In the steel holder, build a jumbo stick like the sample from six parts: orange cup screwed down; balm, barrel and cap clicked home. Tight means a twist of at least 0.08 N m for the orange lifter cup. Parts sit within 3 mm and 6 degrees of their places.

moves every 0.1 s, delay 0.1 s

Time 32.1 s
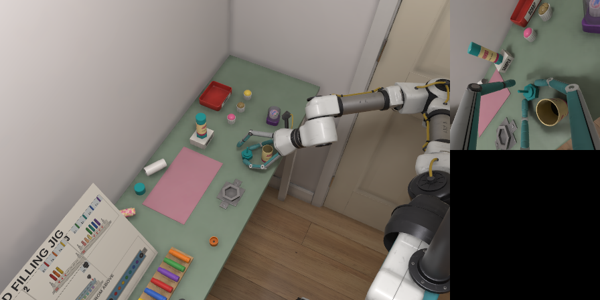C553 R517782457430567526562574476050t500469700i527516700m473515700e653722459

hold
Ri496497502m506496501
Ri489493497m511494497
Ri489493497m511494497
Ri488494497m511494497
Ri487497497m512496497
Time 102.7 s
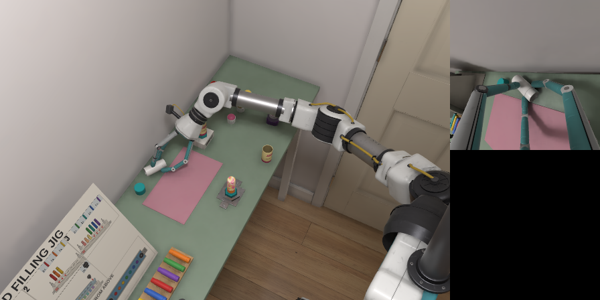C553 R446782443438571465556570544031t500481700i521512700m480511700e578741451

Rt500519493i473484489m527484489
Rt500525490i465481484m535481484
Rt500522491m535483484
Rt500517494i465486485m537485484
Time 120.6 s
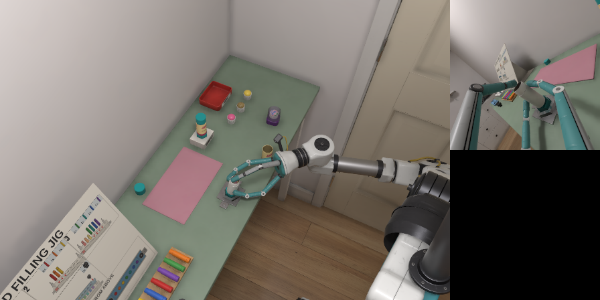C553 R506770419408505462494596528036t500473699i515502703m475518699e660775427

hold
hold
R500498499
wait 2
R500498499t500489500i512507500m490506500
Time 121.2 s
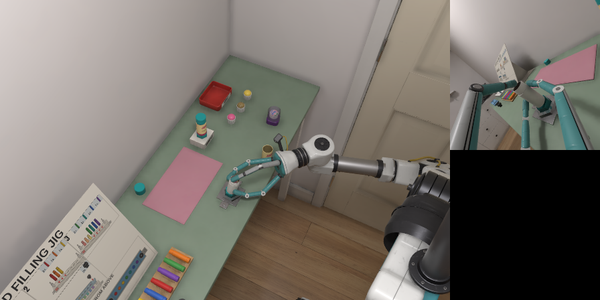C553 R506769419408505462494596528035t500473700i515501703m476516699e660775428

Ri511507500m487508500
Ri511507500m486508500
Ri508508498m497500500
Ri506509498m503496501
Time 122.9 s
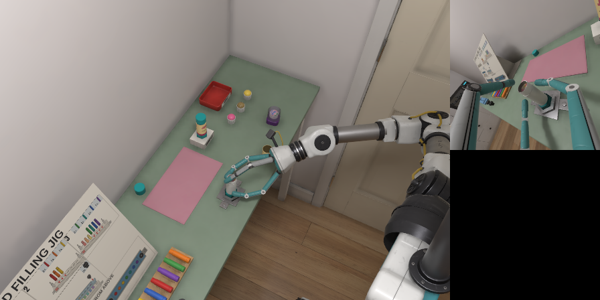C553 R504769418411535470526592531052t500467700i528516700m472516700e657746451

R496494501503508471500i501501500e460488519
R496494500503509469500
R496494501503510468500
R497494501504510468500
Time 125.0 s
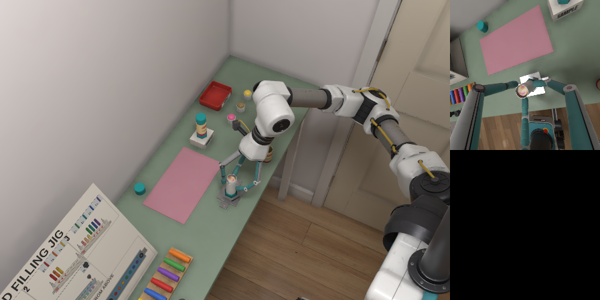C553 R505770420464593491590537523037t500477700i523513700m479513700e606734462

Rt500506500i496497500m504497500
Rt500501499i496497500m505497500
Rt500506498i494497498m507496498
Rt500518493i480489492m520488491
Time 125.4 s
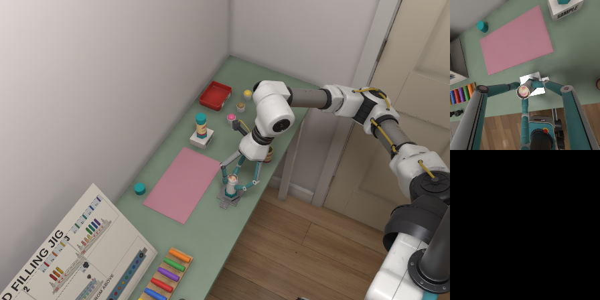C553 R505770420464593491590537523028t500481700i519511700m482510700e606734462

Rt500529489i467482485m533481484
Rt500531487i463478481m537479481
R500499498t500526490i467480484m534481484
Rt500519494i474484489m527485489
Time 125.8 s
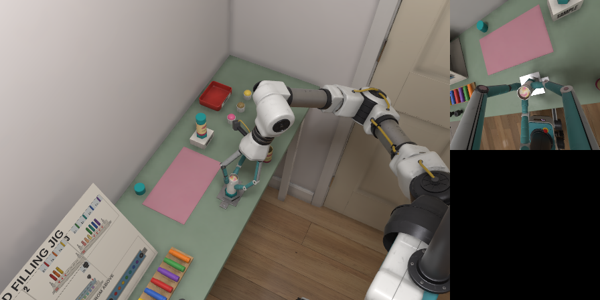C553 R505770420464593491590537523024t500485698i517511699m483509699e606734462

hold
Rt500519493
Rt500520493
hold
R499499499501500499500
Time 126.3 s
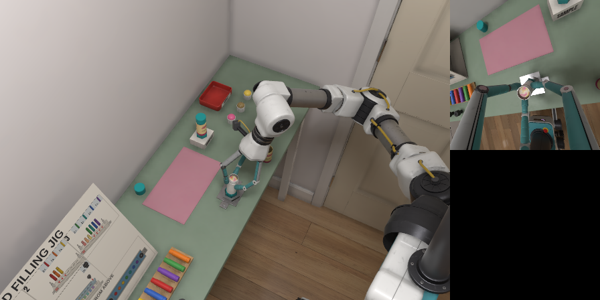C553 R505770420464593491590537523024t500484699i517510699m483509699e606734462

R498499498501500497500
R496500498502500495500
R495500497502500494500m528486488
R495502497502500495500
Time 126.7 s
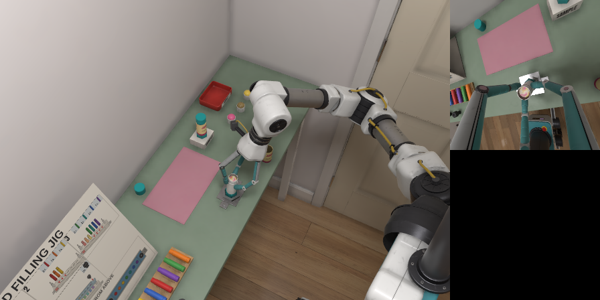C553 R505770420467594492591534523024t500484699i517510699m483509699e603733462

R497504498
R499507498t500521492i472484487m530485487
R500509499t500524491i468482485m533483485
R500511499t500527489i465480483m536482482
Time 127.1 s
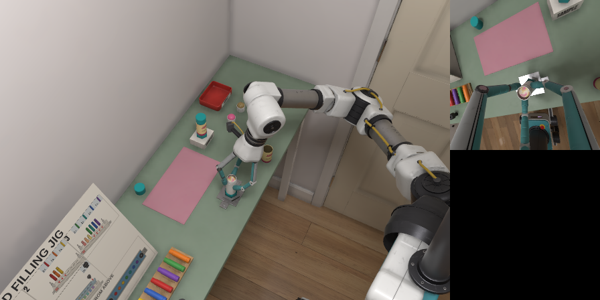C553 R504770420471595493592530523024t500484699i517510698m483509699e599733461

R499512499t500529489i463480483m538481482
R499512499i463481483
Ri463482483m537482483
R500508499t500530487i464481483m536480483
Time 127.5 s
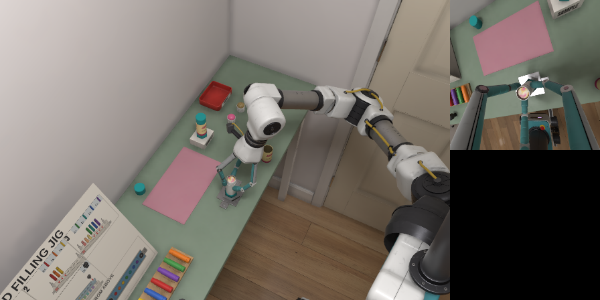C553 R504772420470595493592530524023t500484699i517509698m483508698e600733461

R500506499
R500503499
R500502499
R500501499
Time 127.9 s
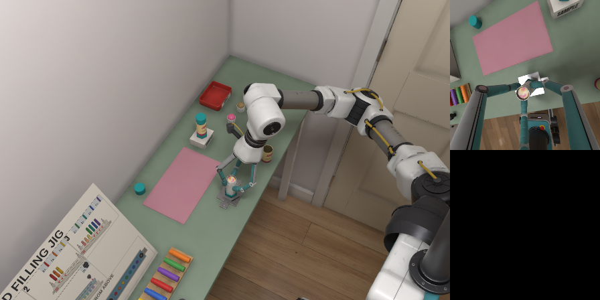C553 R504772420471595493592530524023t500484698i517508697m483507698e600733461

hold
hold
R500499499
hold
hold
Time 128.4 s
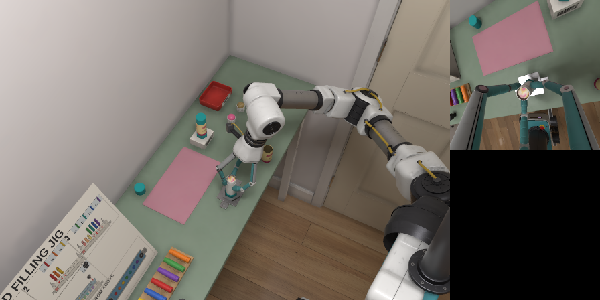C553 R504771420471595493593530524023t500484698i517509698m483508698e599733461

hold
R500499499500500500500
Rt500529488i465479483
hold
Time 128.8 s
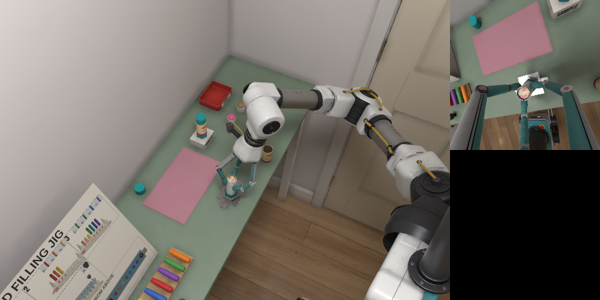C553 R504771420471596493593529524023t500484698i517509698m482508698e599733461

R500499498
R500499499500500500500
hold
R500499499
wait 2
Rt500516494i480488492m522489492
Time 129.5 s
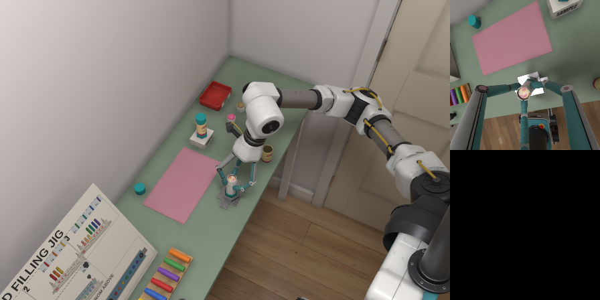C553 R504771420472596493593529524023t500484698i517509698m483508698e599733461

Rt500502500i498499500m502499500
Rt500499500i501500500m499500500
Rt500499500i501500500m499500500
Rt500499500i501501500m499500500
Rt500498500i502501500m499501500
Rm498501500
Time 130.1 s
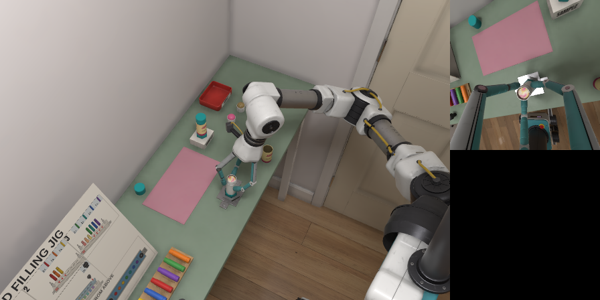C553 R504771420472596493593529524029t500481699i519510698m480509699e599733461

hold
Rt500499500i499500500
Rt500497500i500500501m501501500
Rt500496500i500501501m501501500
Rm500502500
Ri501501500
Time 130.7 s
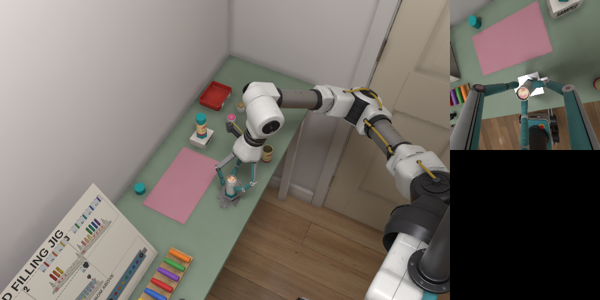C553 R504771420472596493593529524035t500476699i521512699m479511699e599733461

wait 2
R500484498500500501500t500494500i505503500m495503500
R502469499500502502500t500493500i506503500m494503500
R510451506502507507500
R522446516504514513500
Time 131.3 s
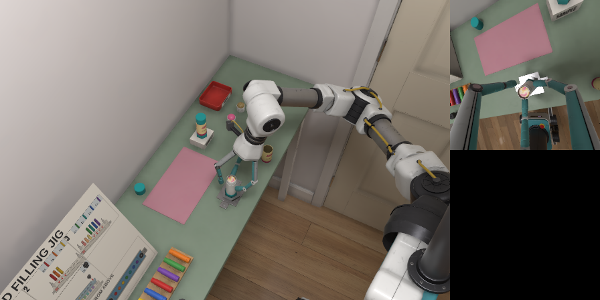C553 R504768420471595493593530523046t500470699i525514699m474515699e599731461

R538455530505521520500
R550472541504525526500
R553493550503526528500
R551508555502524528500
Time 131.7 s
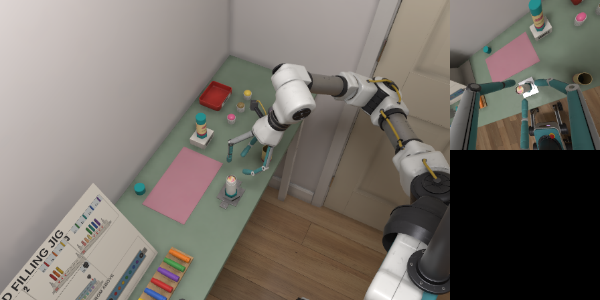C553 R512753429453588505588547507050t500469699i527515699m473515699e617726465

R543520557502521526500
R536529557501518524500
R532533542501514521500
R530534523500511517500
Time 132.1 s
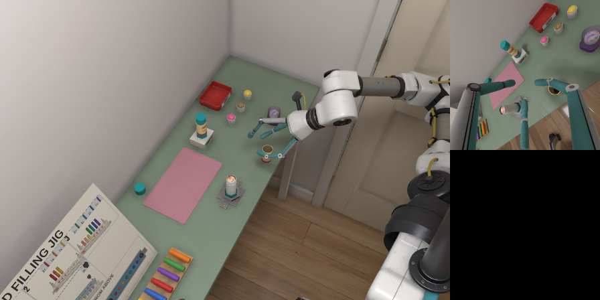C553 R526757449432570522569571487050t500469699i527515699m473515699e659717457

R526526501500507512500
R520518489499504508500
R512509488
hold
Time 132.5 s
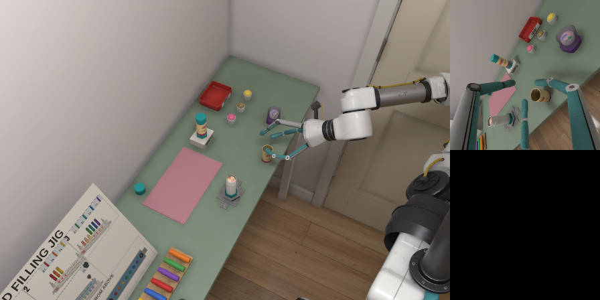C553 R534765455424558529555581480050t500469699i527515699m473515699e674703449

R502501496
hold
hold
hold
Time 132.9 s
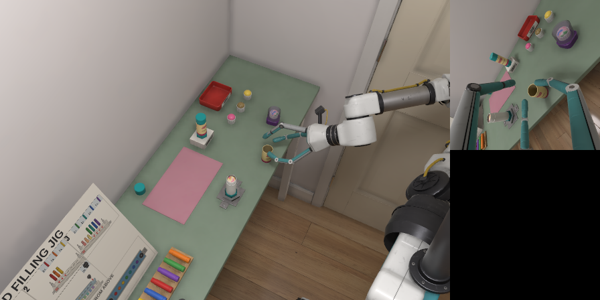C553 R536767453423557529554582479050t500469699i527515699m473515699e676702448

R496509500
R492518502
R492522502
R494517501500501500500
R498509499
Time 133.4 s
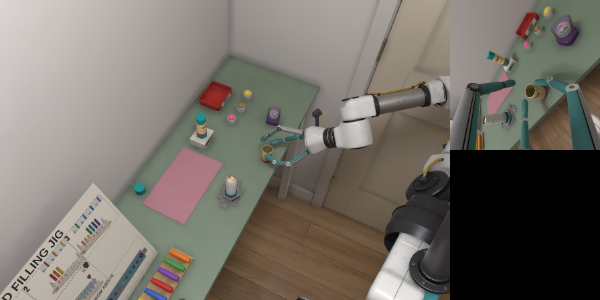C553 R534771454423558529554582479050t500469699i527515699m473515699e673705449

hold
hold
R500499499
hold
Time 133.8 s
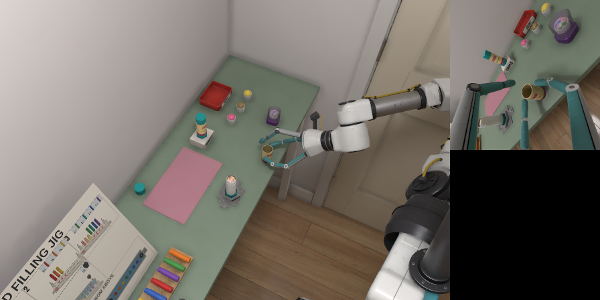C553 R533774454424558529554582479050t500469699i527515699m473515699e672707450

hold
Ri496498502m504498502
Ri490495498m510495498
Ri490495498m510495498
Ri490494497m510494497
Ri490495497m511496497
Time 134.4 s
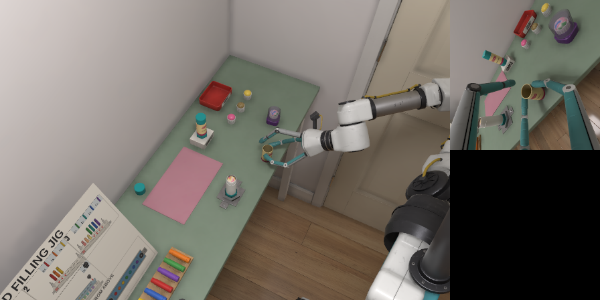C553 R533774454424558529554582479040t500469699i521511699m479511699e672707450

Ri490497497
Ri490499497m510499497
Ri490500498
hold
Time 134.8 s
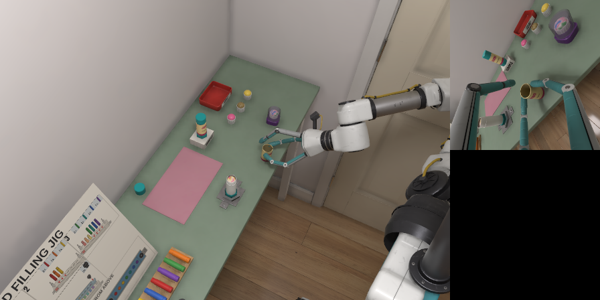C553 R533774454424558529554582479038t500469699i521509698m479509698e672707450

hold
R497483502500499500500
R493467505
R486448507500496500500
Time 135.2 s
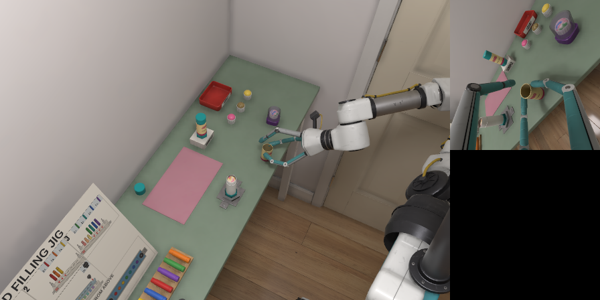C553 R533772455424558529554582479038t500469699i521510698m479509698e672707450

R479438502500493500500
R472435489500490500500
R467439472500488500500
R464450456500485500500e462532521
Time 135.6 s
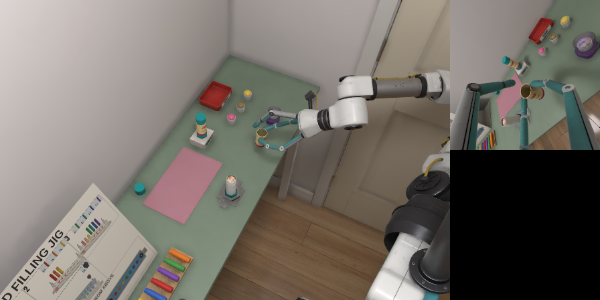C553 R526753454422558523556581483038t500469699i521510698m479509698e671707451

R461462446500484500500e449535523
R459477440500483500500e445534523
R459491438501483501500e442533518
R465506445501484501500
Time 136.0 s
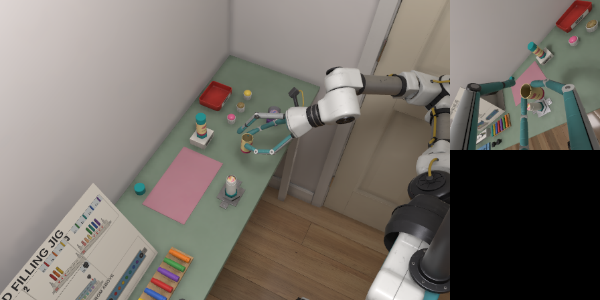C553 R513742437419558509558581493038t500469699i521510698m479509698e655719459

R473514454501487501500
R483519467500491501500
R490517477500493501500
R495512486
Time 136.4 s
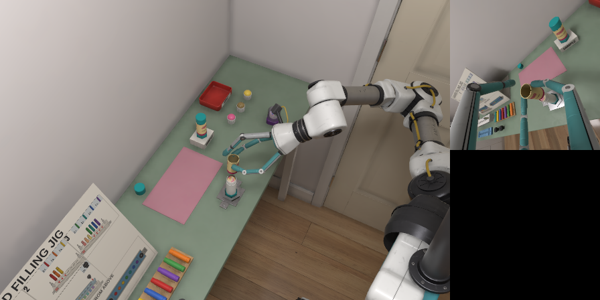C553 R505746422418558498558582502038t500469699i521510698m479509698e640728462

hold
hold
hold
hold
R500500498
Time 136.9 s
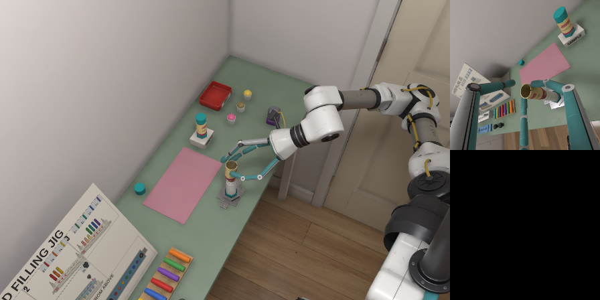C553 R504749420418557496557582503038t500469699i521510698m479509698e639730462

R500501498
R500503498501500499500
R501504498
R501504498501500498500
R501505498
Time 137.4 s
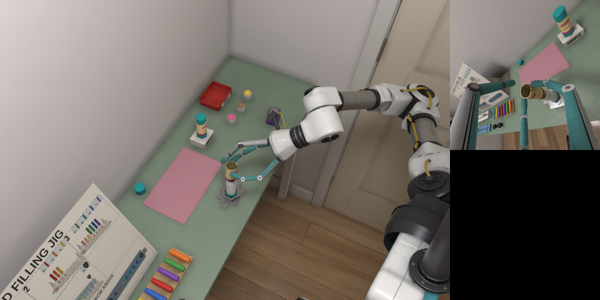C553 R504750420419558496558582504038t500469699i521510698m479509698e639730462

R500504497501500498500
R500505498
R500505498
R500505499
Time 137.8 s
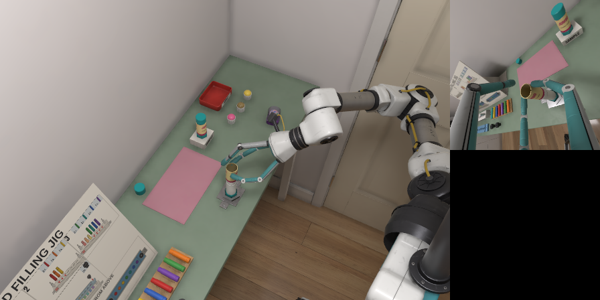C553 R504752420420559497559580504038t500469699i521510698m479509698e638731462

R500505498
R500505498
R500505498
R500505498
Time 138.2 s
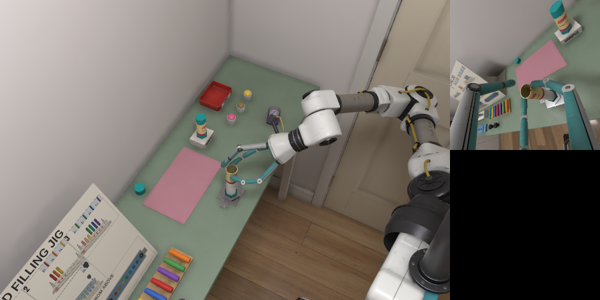C553 R504754420420560497560580504038t500469699i521510698m479509698e638731462

R500505498
R500505498
R500505499
R500505499
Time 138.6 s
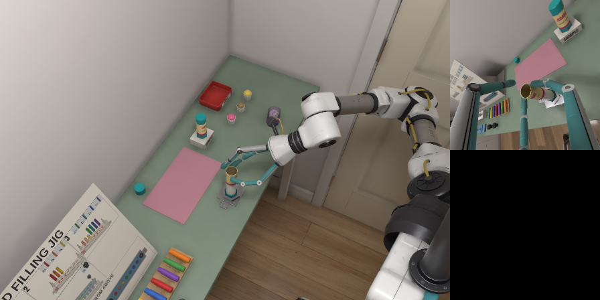C553 R504756420420560497559580504038t500469699i521510698m479509698e639732461

R500505499
hold
hold
hold
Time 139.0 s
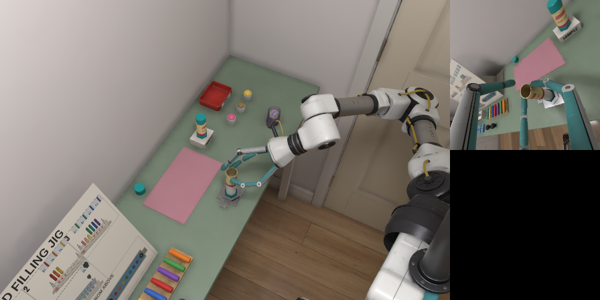C553 R504758420420560497560580504038t500469699i521510698m479509698e639733461

hold
R500504498
R500509498
R501515498
R501518498
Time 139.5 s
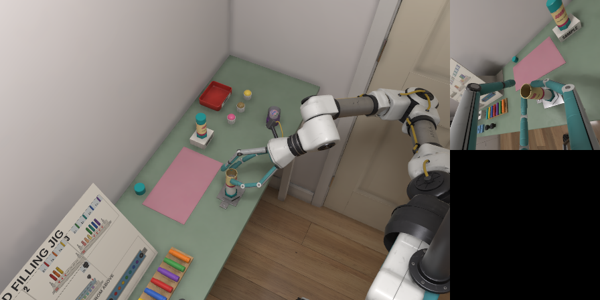C553 R504759420420560497559580504038t500469699i521510698m479509698e640733461

R501520498
R500521498
R500518499
R500514498
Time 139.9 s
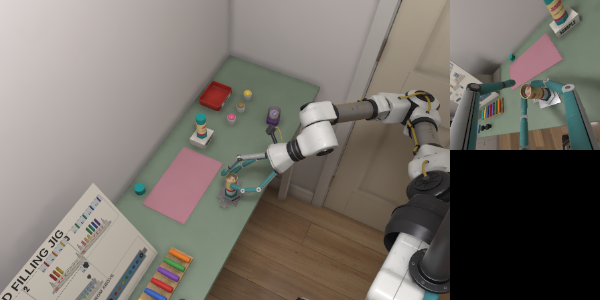C553 R504765420420560497559580504038t500469699i521510698m479509698e641735460

R500509498
R500506498
R500504499
hold
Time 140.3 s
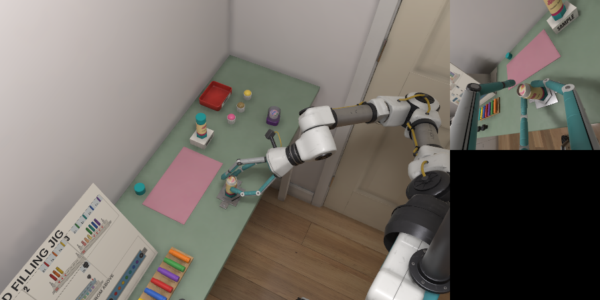C553 R504770420420560497559580504038t500469699i521510698m480509698e642736459

hold
hold
Ri506504500m494504500
hold
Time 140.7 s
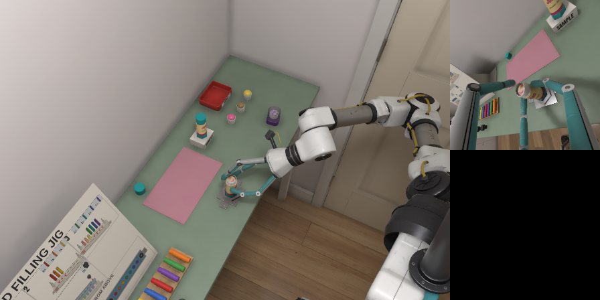C553 R504770420420560497559580504038t500469699i521509698m479509698e642736459

Ri505503499m495504499
Ri505503500m495504500
R500498498i502503501m498503501
hold
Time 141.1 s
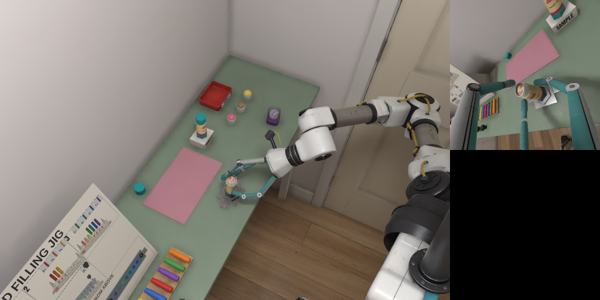C553 R504770420420560497560580504050t500469699i528514698m472514697e642736459

Ri499501501m501500502
Rm501500501
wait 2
R499481498t500499500i501501500m499501500
R496464498500501500500e492489506
R482448499500502500500e469493508
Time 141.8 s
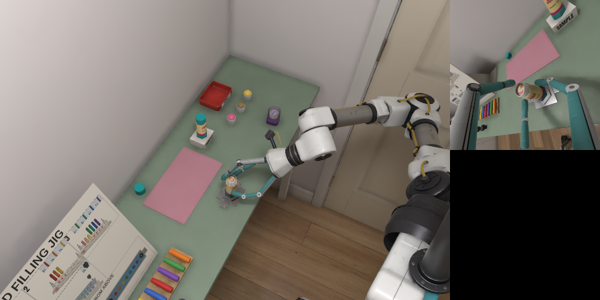C553 R504770420420560497560580504051t500468699i528516699m472516699e642736459

R464446499500503499500e445498510
R443458499500504498500
R428475500499505498500
R420492499499505498500
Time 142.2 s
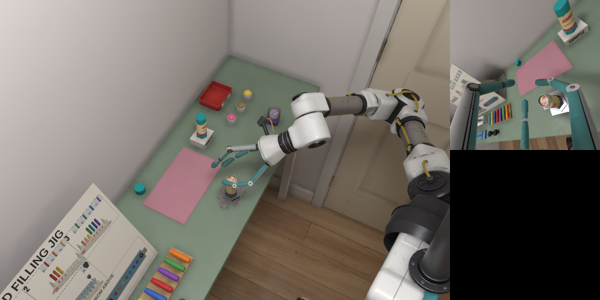C553 R495754420420560499560580503052t500468699i528516699m472516699e626735462

R418504500500505498500
R419513500500505498500
R420521501500505499500
R423529501500505499500
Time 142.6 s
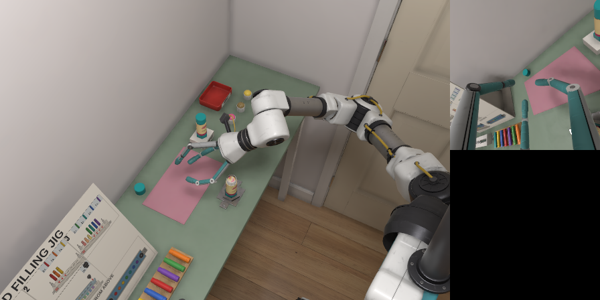C553 R469753421422563502563578498052t500468699i528516699m472516699e598740459

R427536501500505499500
R439539501501505499500
R453538500501504500500
R469533500
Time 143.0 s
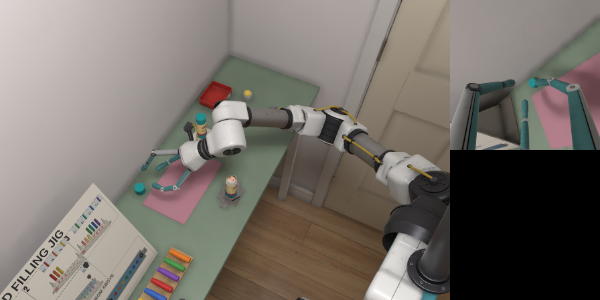C553 R444764422424565505564576495052t500468699i528516699m472516699e578743450

R480526500500502501500
R489516500
R495508500
hold
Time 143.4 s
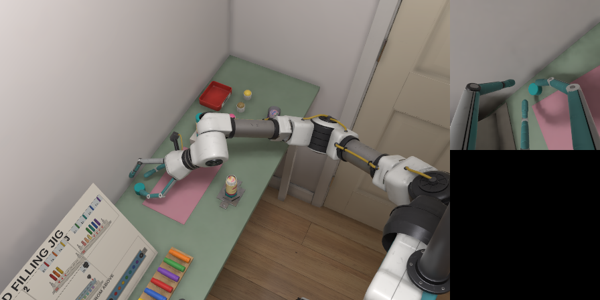C553 R436773422424564507564576493052t500468699i528516699m472516699e573747446

hold
hold
hold
R497509499t500502500i497498500m503498500
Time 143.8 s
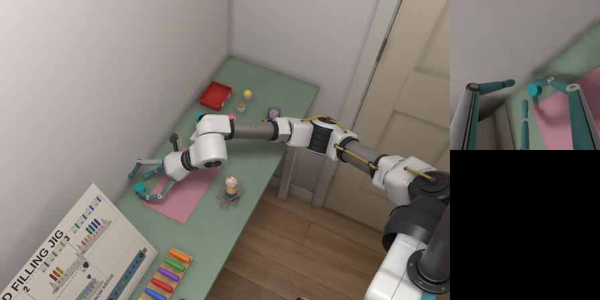C553 R435774422424564508564577493052t500468699i528516699m472516699e573747445

R493518500501500500500t500507499i491495498m509495498
R493522500t500502500i497498500m503498500
R495517500t500498501i503501501m497502501
R498509499i505503501m495503501
